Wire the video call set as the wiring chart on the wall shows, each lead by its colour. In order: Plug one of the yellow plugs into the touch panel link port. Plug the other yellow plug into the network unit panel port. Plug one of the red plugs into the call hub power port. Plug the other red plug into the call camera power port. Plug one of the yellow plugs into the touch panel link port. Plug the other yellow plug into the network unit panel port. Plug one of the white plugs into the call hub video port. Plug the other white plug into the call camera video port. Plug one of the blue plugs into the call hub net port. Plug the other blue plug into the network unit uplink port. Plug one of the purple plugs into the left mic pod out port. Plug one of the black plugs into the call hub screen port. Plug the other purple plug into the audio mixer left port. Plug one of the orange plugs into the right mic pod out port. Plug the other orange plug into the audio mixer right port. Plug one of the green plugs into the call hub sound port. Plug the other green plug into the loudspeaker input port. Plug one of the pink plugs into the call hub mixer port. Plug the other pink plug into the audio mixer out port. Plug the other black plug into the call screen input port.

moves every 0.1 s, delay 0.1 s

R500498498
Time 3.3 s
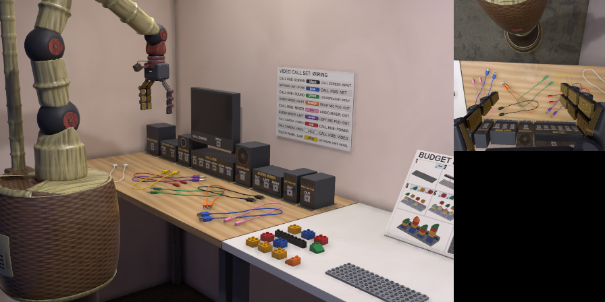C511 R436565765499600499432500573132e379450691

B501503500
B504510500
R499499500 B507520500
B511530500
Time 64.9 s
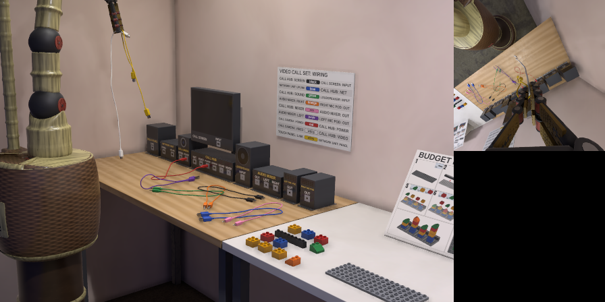C511 R378490879520598502491500600003e342448778

R490496498500505501500
R495499498500503501500
R493501498501504501500
R484510498501507500500
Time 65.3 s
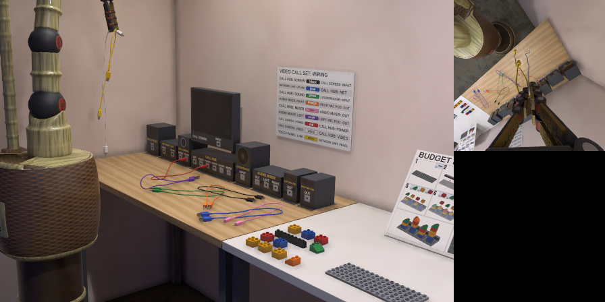C511 R374489879519598500497500600003e342448779

R477520498500510500500
R478527498500510500500
R484529499500507501500
R493518498500504501500
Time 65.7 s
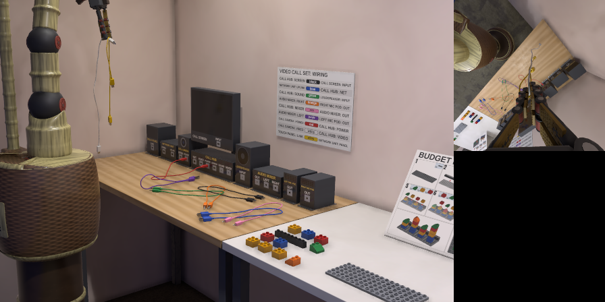C511 R366500879520598498510500599003e340448778

hold
hold
hold
hold
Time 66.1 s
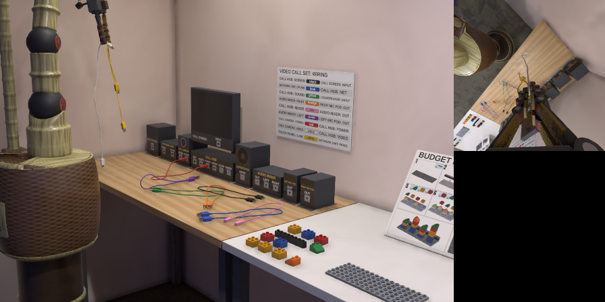C511 R365503879519598498513500599003e340448777

hold
hold
hold
hold
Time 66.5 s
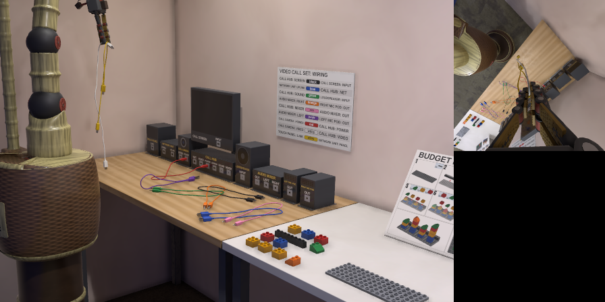C511 R365503879519598498513500599003e340448777

hold
hold
hold
hold
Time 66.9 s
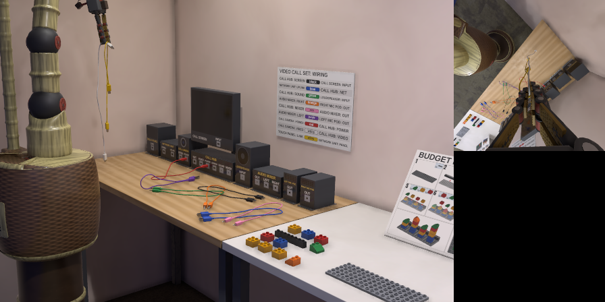C511 R365503879519598498513500599003e340448777

hold
hold
hold
hold
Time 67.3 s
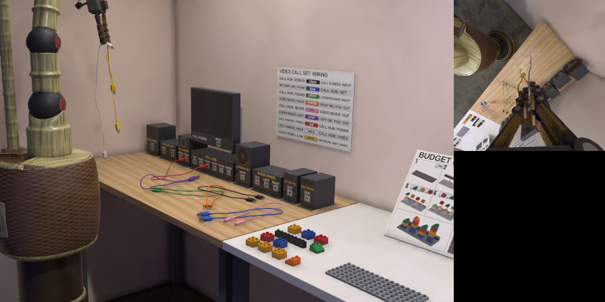C511 R365503879519598498513500599003e340448777

hold
hold
hold
hold
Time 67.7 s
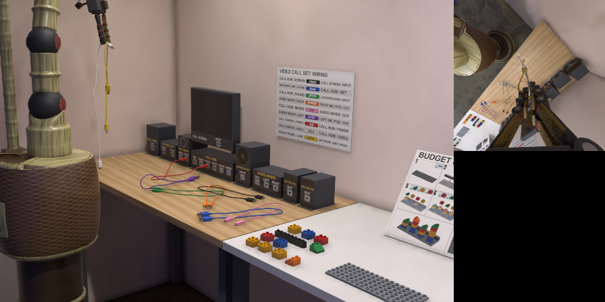C511 R365503879519598498513500599003e340448777

hold
hold
hold
hold
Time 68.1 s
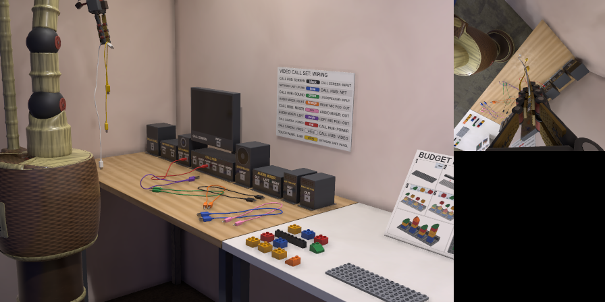C511 R365503879519598498513500599003e340448777

hold
hold
hold
hold
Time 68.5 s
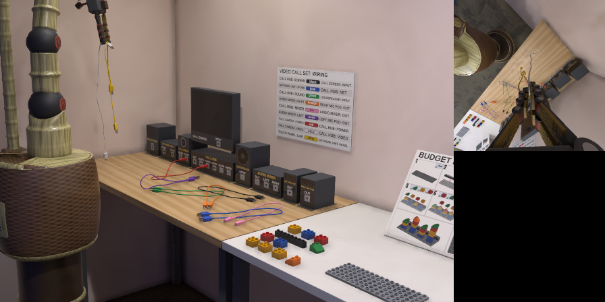C511 R365503879519598498513500599003e340448777

hold
hold
hold
hold
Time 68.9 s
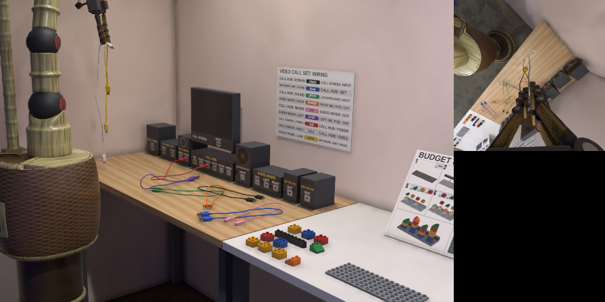C511 R365503879519598498513500599003e340448777

hold
hold
hold
hold
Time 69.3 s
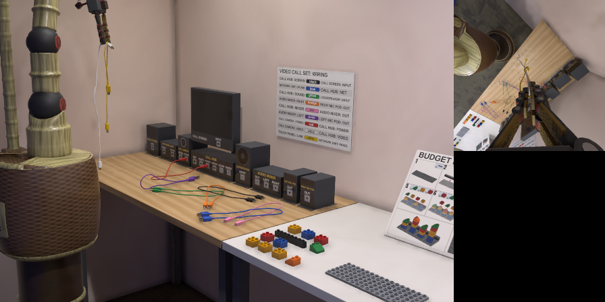C511 R365503879519598498513500599003e340448777

hold
hold
hold
hold
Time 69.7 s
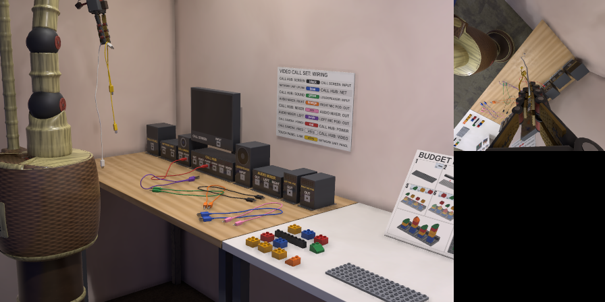C511 R365503879519598498513500599003e340448777

hold
hold
hold
hold
